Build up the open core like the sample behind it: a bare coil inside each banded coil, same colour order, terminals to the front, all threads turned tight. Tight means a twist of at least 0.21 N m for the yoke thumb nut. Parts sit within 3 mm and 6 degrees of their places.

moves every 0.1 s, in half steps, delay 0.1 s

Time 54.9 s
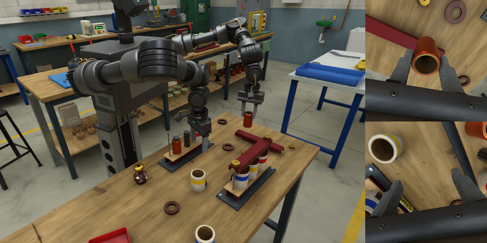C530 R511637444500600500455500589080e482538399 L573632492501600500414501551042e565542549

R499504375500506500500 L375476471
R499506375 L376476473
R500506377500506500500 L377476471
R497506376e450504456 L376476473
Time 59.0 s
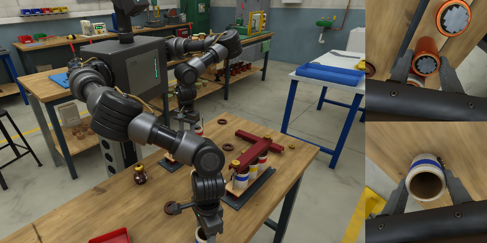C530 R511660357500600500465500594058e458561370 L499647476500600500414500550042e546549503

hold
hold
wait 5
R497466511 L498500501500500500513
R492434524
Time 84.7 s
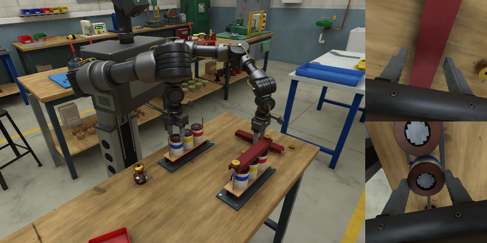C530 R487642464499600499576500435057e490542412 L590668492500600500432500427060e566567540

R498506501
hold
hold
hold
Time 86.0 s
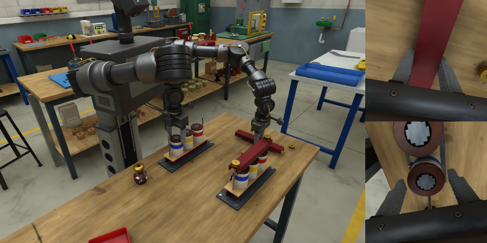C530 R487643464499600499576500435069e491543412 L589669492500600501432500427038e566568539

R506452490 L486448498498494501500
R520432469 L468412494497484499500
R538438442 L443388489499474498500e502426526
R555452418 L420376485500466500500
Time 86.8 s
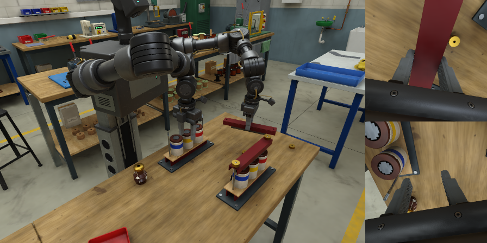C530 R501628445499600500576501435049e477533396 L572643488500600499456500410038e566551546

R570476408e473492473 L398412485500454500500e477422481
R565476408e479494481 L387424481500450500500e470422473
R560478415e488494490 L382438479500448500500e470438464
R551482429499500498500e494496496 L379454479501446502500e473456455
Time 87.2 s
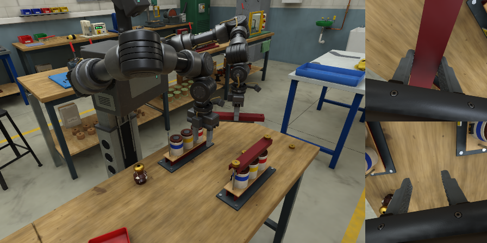C530 R515623428499600500576501435049e471531390 L554628485500600500487500401038e562537542

R540486446 L376466480501444502500e475474446
R524490468 L374476481501442502500e473484438
R511494486499500498500 L370480479498440501500e465484428
L370484479498440501500e457486421
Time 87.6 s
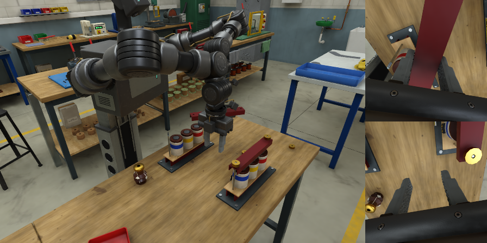C530 R523621417499600500576501435049e471530390 L534623482500600500519500402038e557532533

L372486478500442500500e449484414
R496500502 L382496479501448502500e450494415
L399510482499454503500e451506422
L429526489499468503500e467520440
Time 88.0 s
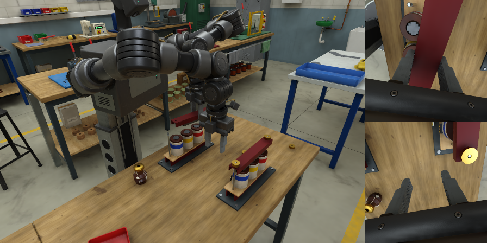C530 R523620416500600500576500435049e471530390 L511622478500600500556500417038e549530517

L464534496e483528462
L489530501500496500500e494524479
Le499512494
hold
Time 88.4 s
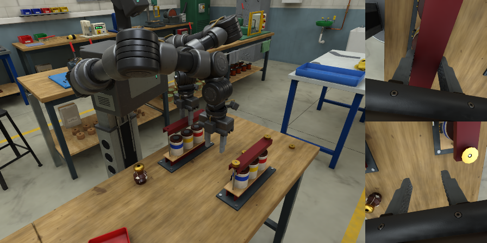C530 R523621416500600500576500435049e471530390 L499629476500600500571500429038e545535508

hold
L497490499
hold
hold
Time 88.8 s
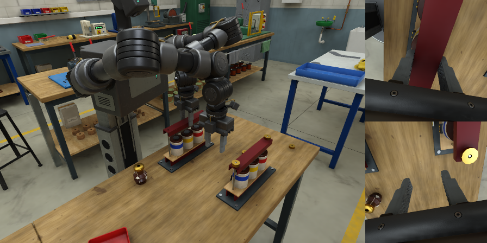C530 R523621416500600500576500435049e471530390 L499630476500600500571500429038e545536507

L498496501
L498502501
L496506502e501506497
L498506501e501508497
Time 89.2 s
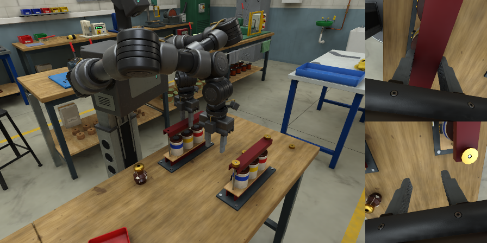C530 R523621416500600500576500435049e471530390 L499631476500600500571500429038e545537507

L498506501e501508497
L498508501e501508497
L498510501e497508495
L498510501e497508495
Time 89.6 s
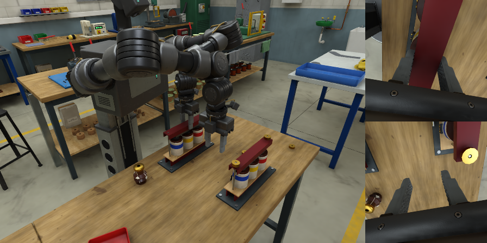C530 R523621416500600500576500435049e471530390 L499634476500600500570500429038e546540506

Le498504496
Le498496501
Le499494503
Le499494503
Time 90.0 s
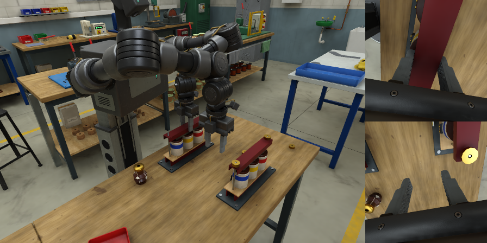C530 R523621416500600500576500435049e471530390 L499637476500600500570500429038e546542505

Le499494503
Le499496503
Le498494501
Le499494503
L498500501500500500512e501492502
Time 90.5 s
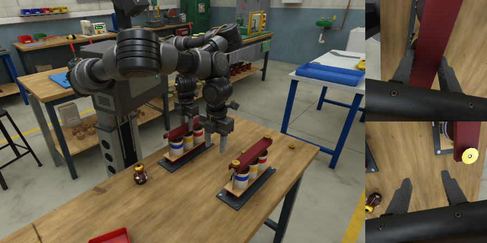C530 R523621416500600500576500435049e471530390 L499636476500600500570500429038e546542505

Le497494499
hold
hold
L501496502
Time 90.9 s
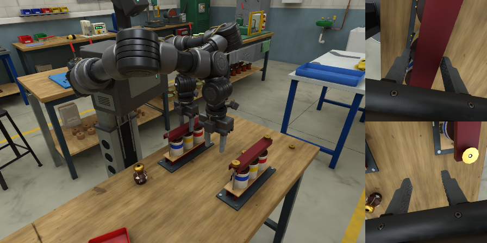C530 R523620416500600500576500435049e471530390 L499636476500600500570500429050e546541505

L503468501
L507438501
L539434502
L575452507500498500500
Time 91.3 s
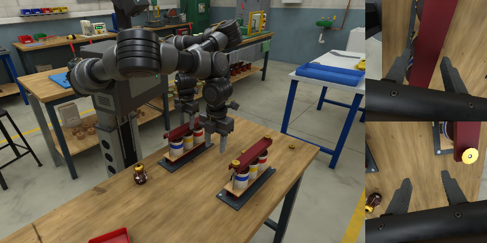C530 R523621416500600500576500435049e471530390 L499631476500600500571500429050e546537507

L608476510e544484583
L617494510500496500500e543496579
L618502507e535502569
L614504507500496500500
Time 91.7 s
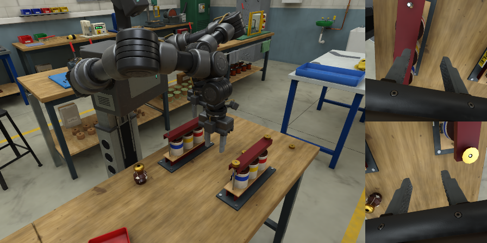C530 R523621416500600500576500435049e471530390 L517625477500600499571500430050e553533521

L613504510
L613506510
L616506508499498498500
L618506507499496498500
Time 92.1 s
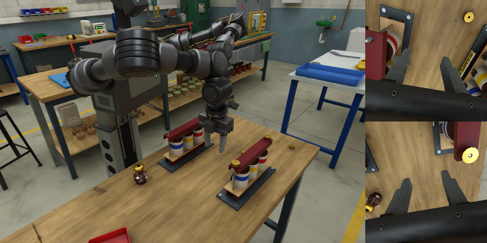C530 R523620416500600500576500435049e471530390 L539626479499600500573500431050e559535533

L616506508
L616506508502496499500e505504515
L615506509
L618504507501496497500
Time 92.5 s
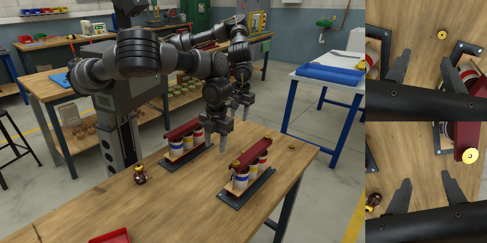C530 R523621416500600500576500435049e471530390 L561627480499600500574500433050e561537539

L615506506
L614506507499496498500
L606506506
L594504504
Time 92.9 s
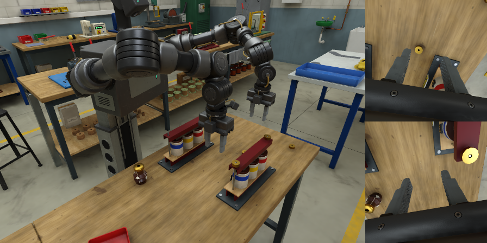C530 R523621416500600500576500435049e471530390 L584628482499600500576501434050e561540536

L573504503
L552502500499498498500
L529500499
hold
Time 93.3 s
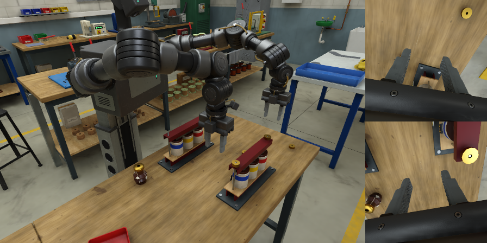C530 R523621416500600500576500435049e471530390 L599629483500600500576500435050e560544530

L500500500
hold
hold
B504500502
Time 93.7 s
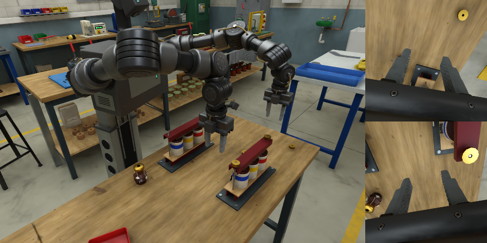C530 R523620416500600500576500435049e471530390 L600629483500600500577500436050e560544529

B515500508
B530500518
B543501529
L511510499 B551502536
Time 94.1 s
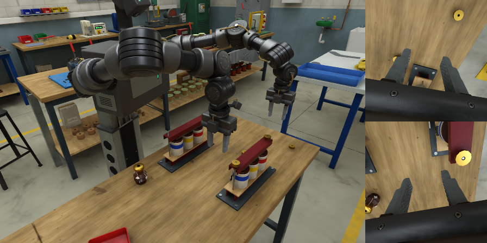C530 R526620415501600500576499435049e477530387 L602628482501600499577499436050e565544527

R510504502 B554502536
B550502532
B540502526
B525502518
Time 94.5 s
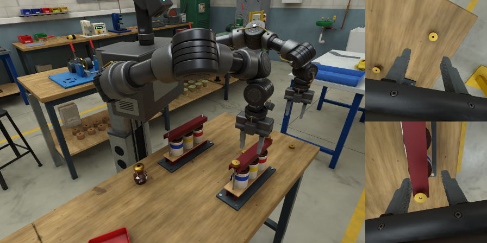C530 R557621413500600500582500443049e507530382 L627630488500600500583500444050e582544530

R491496499 L493494498
hold
hold
hold
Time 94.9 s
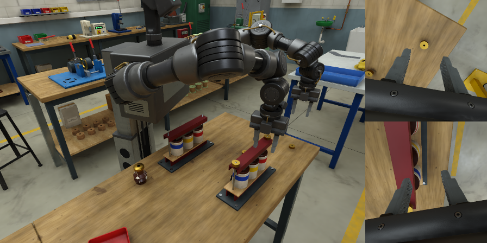C530 R566621414500600500584500446049e517530382 L633630491500600500584500446050e587544531

hold
hold
hold
hold
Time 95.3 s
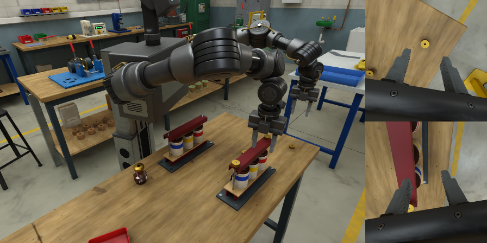C530 R565621414500600500584500446049e516530381 L633629490500600500584500446050e587544531

hold
hold
hold
R504504535500498500500 B500500500
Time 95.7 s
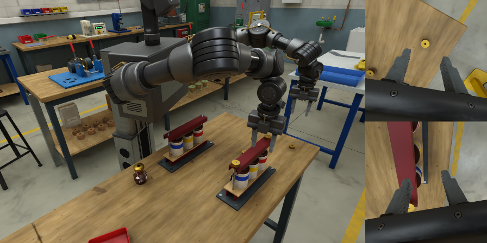C530 R564620414500600500584500446049e516530381 L632629490500600500584500446050e587544531

R505506573
R504508607500496500500
R506510617500494500500
R507514621500494500500
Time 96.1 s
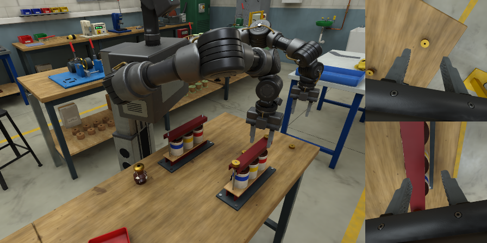C530 R565621425500600500585500447049e521531388 L632629490500600500584500446050e587544531

R507520616500494500500
R506530612
R507544608500496500500
R506564600500496500500
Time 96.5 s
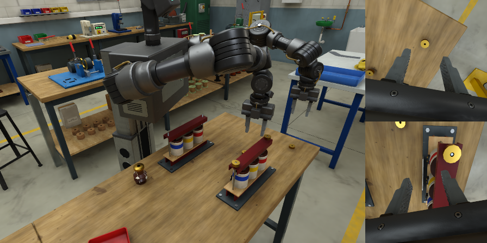C530 R567625447500600500586500450049e529534403 L633629490500600500584500446050e587544531

R507580585502496499500
R505596566502496499500
R502604554
R502602542
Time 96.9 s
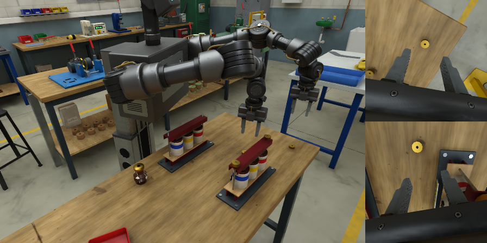C530 R568640464500600500588500452049e536545418 L633629491500600500584500446050e587544531

R501594534
R501574521499498498500
R500556511
R501530504
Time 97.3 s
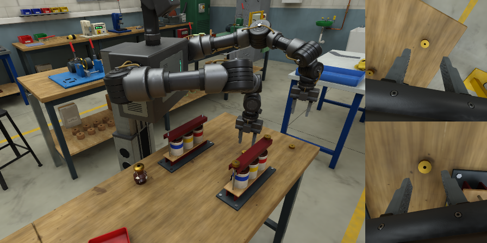C530 R568658471500600500588500453049e539559426 L633629490500600500584500446050e587544531

hold
R499500498
hold
hold
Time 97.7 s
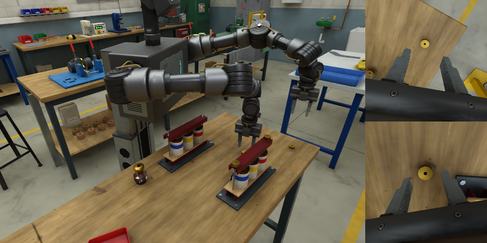C530 R568662472500600500588500453049e540562427 L633629490500600500584500446050e587544531

R500522500500492500500e501508508
R499544498500484500500
R498554501500484500500e501542508
R500542500e503546501
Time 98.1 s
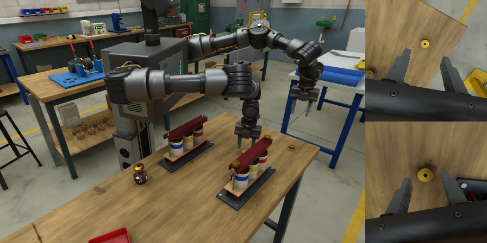C530 R568664472500600500590500456049e540564428 L632629490500600500584500446050e587544531

R498526501e499534496
hold
hold
R500500500500500500464
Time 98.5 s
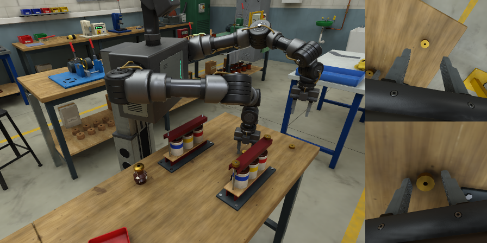C530 R568672472500600500592500461049e540570428 L633629490500600500584500446050e587544531

hold
R500500500
hold
hold
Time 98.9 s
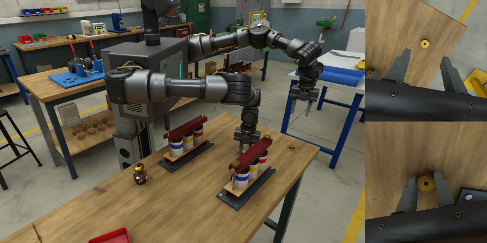C530 R568672472500600500592500461027e540570428 L633629490500600500584500446050e587544531

hold
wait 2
R499464498 L497524491500488500500
R500428494 L492548484500478500500
R502398482 L489568476500470500500
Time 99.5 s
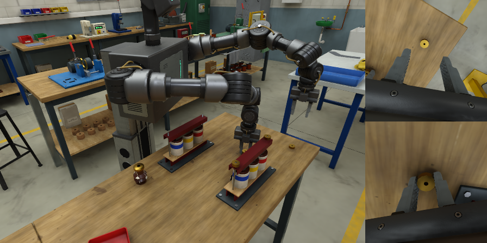C530 R568668472501600500592499461027e540569427 L632632490500600500587500450050e587545530

R501390472 L489574474500466500500
R502384465 L488582472500464500500
R500386460 L489584474500466500500
R502388453 L493582479500470500500
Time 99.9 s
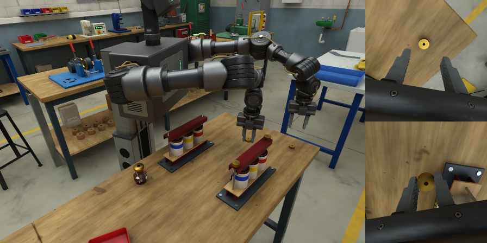C530 R569647466501600500592499461027e538554420 L630646485500600500595500470050e588556526

R503394448 L494574483500478500500
R503404444 L497560491500486500500
R502416446 L496544495
R502438451 L499524498499498498500
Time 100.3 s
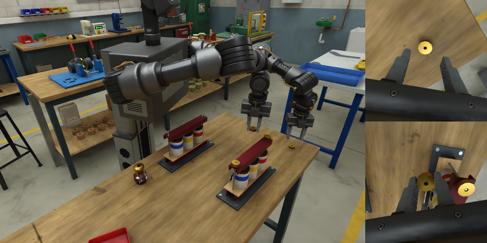C530 R569627456501600500592499461027e534539411 L629660482500600500599500484050e587567521

R502458463e480460480 L500508500
R500480477e487472492
R501492491
hold
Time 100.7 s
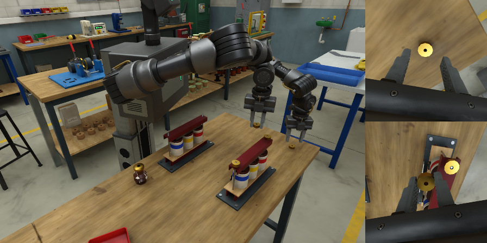C530 R569620450500600500592500461027e529531407 L629662482500600500599500484050e586569521

hold
hold
R498500501
hold
hold
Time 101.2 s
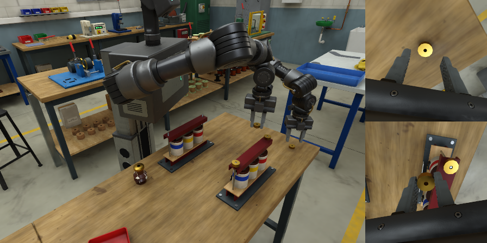C530 R570620450500600500592500461027e529531407 L629662482500600500599500484050e587569522

hold
L498524501
L496546501
L496554501
L500542500
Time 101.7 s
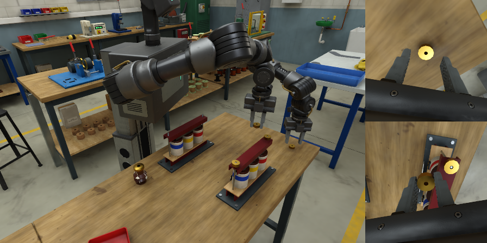C530 R569620450500600500592500461027e529531407 L629666482500600500599500484050e586572521

L500524500
hold
hold
L500498500500500500463
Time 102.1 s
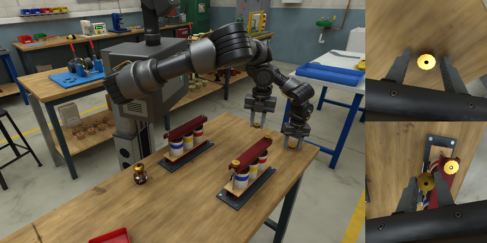C530 R570620450500600500592500461027e529531407 L628672482500600500599500484050e585577519

hold
hold
L500500500
hold
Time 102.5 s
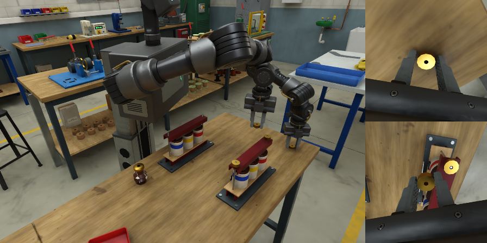C530 R570620450500600500592500461027e529531407 L629672482500600500599500484027e585577519

hold
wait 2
L496468506500490500500
L488438513500480500500
L478418527500460500500e527434571
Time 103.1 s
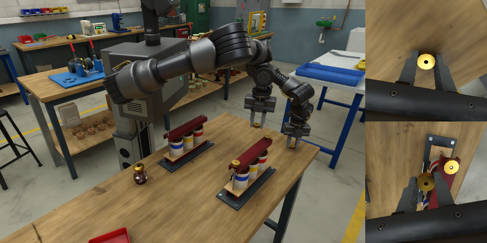C530 R570620450500600500592500461027e529531407 L628671482500600500599500486027e586576520

L465422540501444502500e525442582
L462428548501432502500e520444586
L460436548499430503500e514448586
L460444544498434501500e507448572
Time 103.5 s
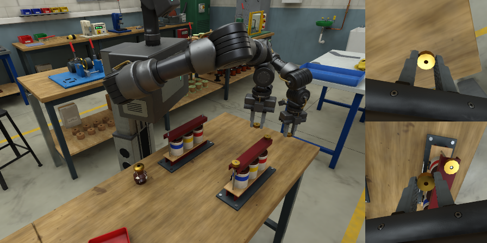C530 R569620450500600500592500461027e529531407 L623656489501600500598499518027e590564535

L464452541501440502500e502456561
L472462533501452502500e499462545
L479472524501464502500e497466529
L488484513501480502500
